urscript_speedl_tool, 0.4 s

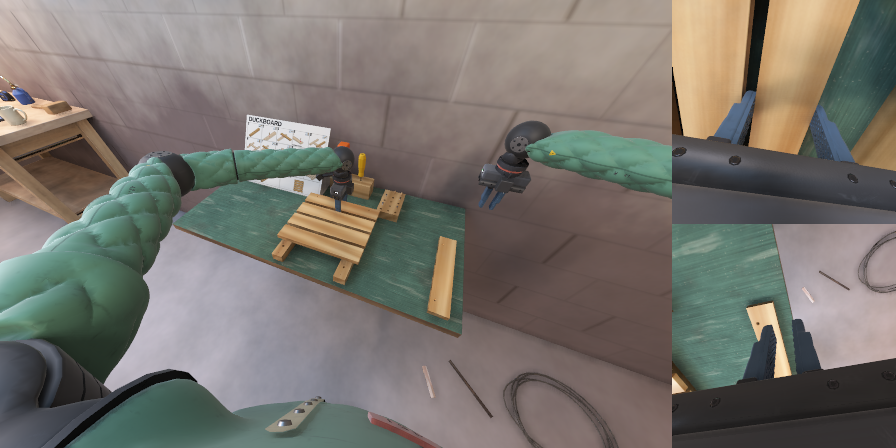R 474 462 538, 0 100 0, 92 0 -39, 19. L 20 604 699, 1 100 0, 39 -1 92, 58. Base. Head 11 45. Camera 650, 0 71 70, 100 0 0

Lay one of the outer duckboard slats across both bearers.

speedl(in_tool([0.005, -0.002, 0.004, 0.00, 0.00, 0.00]), a=5) # right
rq_move(211) # right
speedl(in_tool([-0.001, 0.008, -0.033, 0.02, 0.01, 0.00]), a=5) # left
rq_move(87) # left
set_base([0.000, 0.000, 0.000])
set_head([0.00, 0.00])
